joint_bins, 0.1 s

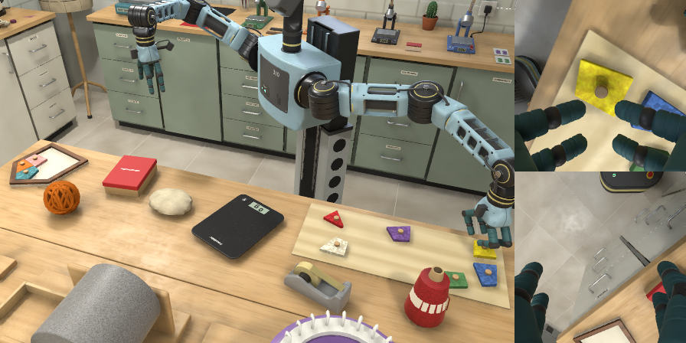R joints 129 46 -110 94 -63 97 135, 469 -219 217, 0 0 -100, 0 100 0, 112, tips 19 -66 131, 19 66 131, -19 66 131, -19 -66 131. L joints 78 141 -97 61 -72 82 -9, -96 730 41, 5 -1 -100, 29 96 0, 23, tips 18 19 109, 19 -20 109, -19 -20 109, -19 19 109. Torso joints 633. Base. Camera 792 1202 851, -37 -72 -58, -89 46 0

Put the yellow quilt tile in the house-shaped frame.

128 128 128 128 128 128 128 255 128 128 128 128 128 128 128 128 128 128 128 128 128 128 128 128 128 128 128 52 128 128 128 128 128 128 128 128 128 128 128 128 128 128 128 128
